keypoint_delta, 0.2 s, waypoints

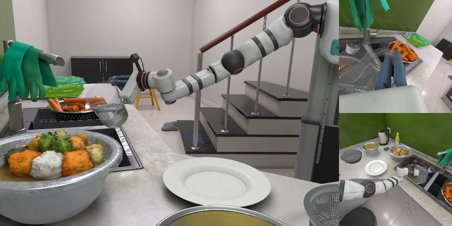R -198 170 1128, -89 8 45, 31 -60 73, 10. Camera 375, 1 25 97, 100 -3 0

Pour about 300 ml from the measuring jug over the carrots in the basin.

R500497494505494510499505495
